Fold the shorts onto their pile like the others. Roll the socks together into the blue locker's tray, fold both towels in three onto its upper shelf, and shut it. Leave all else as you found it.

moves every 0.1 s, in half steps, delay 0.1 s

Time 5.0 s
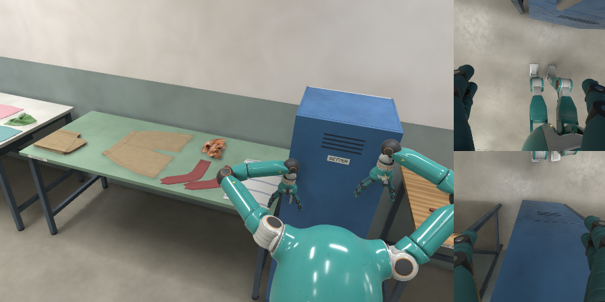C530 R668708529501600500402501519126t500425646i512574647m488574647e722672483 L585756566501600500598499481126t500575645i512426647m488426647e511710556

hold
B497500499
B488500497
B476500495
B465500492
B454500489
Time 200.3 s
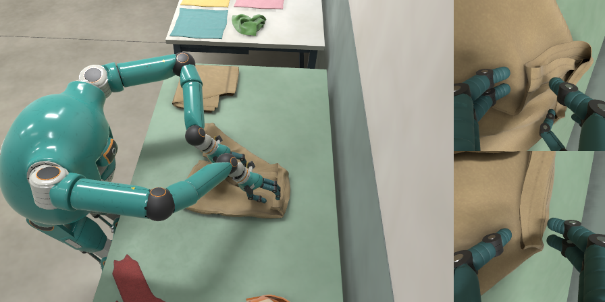C549 R528817465564577495577436495043t500469645i512530646m488529646e442749415 L501815497564577496577436494047t500533645i512469646m488469647e449747569

R518500499 L517500498
R517500498 L517500498i500499500
R517500498 L518500499e502494494
R517500498 L518502499
R517500498 L518500499
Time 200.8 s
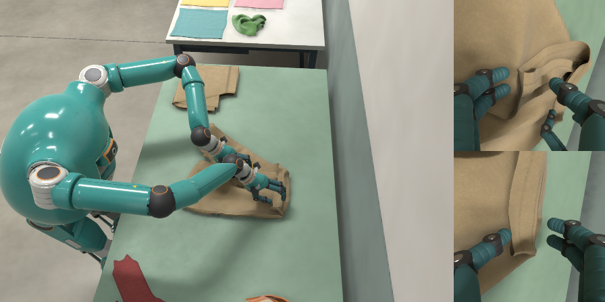C549 R532817465564577495577436494043t500469645i512530646m488529646e443751419 L505815496564577495577436494048t500533645i512468646m488468647e450746568

R517498498 L517500498i500500501
R517500498 L517500498
R516502500 L516502500
R510502500 L510502500i500501500
hold
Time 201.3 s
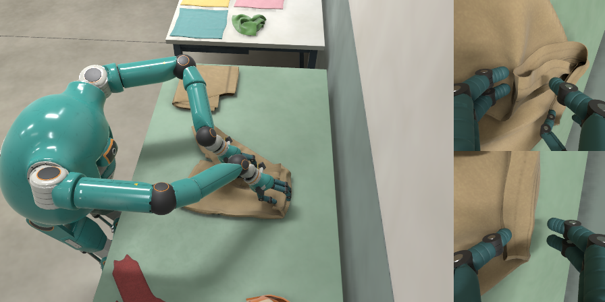C549 R536817465564577495576436495043t500469645i512530646m488529646e443752422 L509815496564577496577436494048t500533645i512468647m488468647e450747567

L501500498
hold
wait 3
L503502500
Li500501499
hold
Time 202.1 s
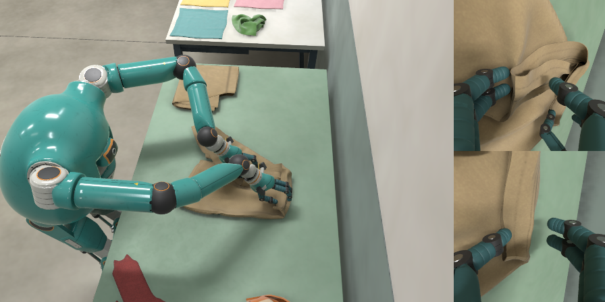C549 R537817465564577495576436495043t500469645i512530646m488529646e443752422 L510816496564577495577436494047t500533645i512469646m488468647e450747566

hold
R506500499 L504502501501500508500
R510500498500500497500 L507504503501500518500i500499500
R510500498501500496500 L509504502501500524500
R510500498499500494500 L509504502502500527500
R512500497 L507504501502500527500i500499501
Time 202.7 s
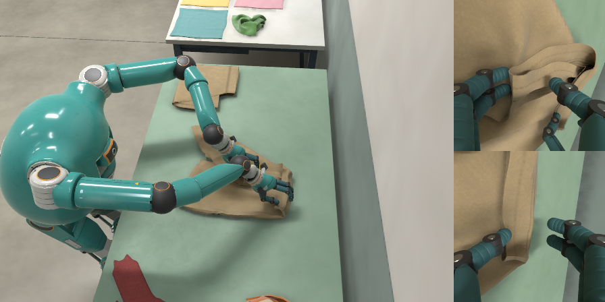C549 R539817464566575495575434495043t500469645i512530646m488529646e443753423 L511817496550587496586450494047t500533645i512469646m488469647e451746564

R511502499500500497500 L506504499503500525500m500499500
R510500498501500496500 L506506499503500525500
R511500496499500494500 L507506498503500525500
R511500496 L506506499501500524500
R510500498500500497500 L506506499501500524500
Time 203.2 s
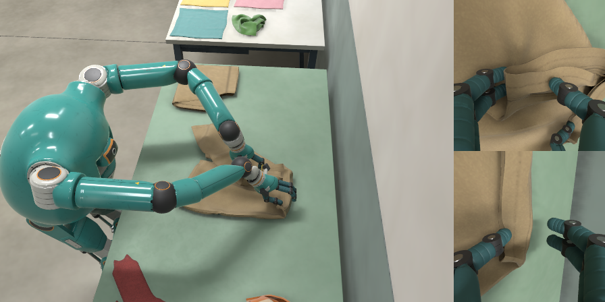C549 R541817464569573495572431495043t500469645i512530646m488529646e443754425 L512818496530595498595470493047t500533645i512469647m488468647e452747557

R510500498501500496500 L504508501502500522500i500498500
R510500498 L504506498501500521500
R507500498500500497500 L503504500500500513500
hold
hold
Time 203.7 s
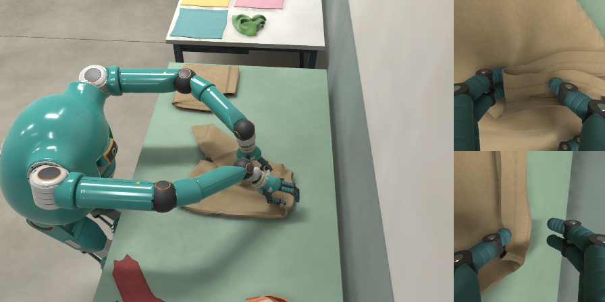C549 R544817463570571495571429495043t500469645i512530646m488529646e443755425 L513819496514599499599486493047t500533645i512468647m488468646e452750550

R500500500
hold
Lt500496500i500503500m500504500
L500502500501500496500t500495500i500505500m500505500
L497502500501500493500t500495500
L497500500499500492500t500495500i500505500m500505500
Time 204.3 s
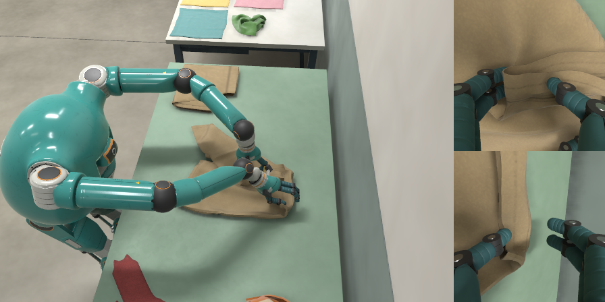C549 R544817463571571495570429495043t500469645i512530646m488529646e443755425 L512819496516599499598484493040t500529645i512472646m488472646e452749551

L497502500499500492500t500495500i500505500m500505500
L497502500499500492500t500495500i500505500m500505500
L497502500499500492500t500495500i500505500m500505500
L497502500499500492500t500495500i500505500m500505500
L497502500498500490500t500495500i500505500m500505500
